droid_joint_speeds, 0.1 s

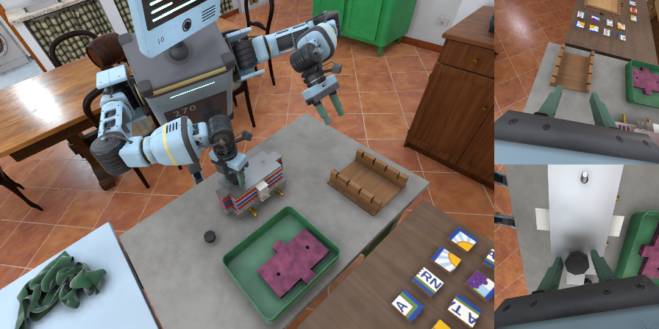R joints 121 12 -88 88 93 -93 -46, 499 2 133, 0 0 -100, 85 53 0, 52. L joints 151 76 -109 130 67 -79 -111, 499 375 227, 63 16 -76, 25 -97 0, 52. Torso joints 393. Base. Camera 1068 -92 810, -66 17 -73, 39 91 -14

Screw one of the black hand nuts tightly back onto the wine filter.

[0.03, 0.01, -0.04, 0.03, 0.01, 0.05, -1.99, 0.53, 0.00, 0.00, 0.00, 0.00, 0.00, 0.00, 0.00, 0.53, 0.000, 0.000, 0.000, 0.00]
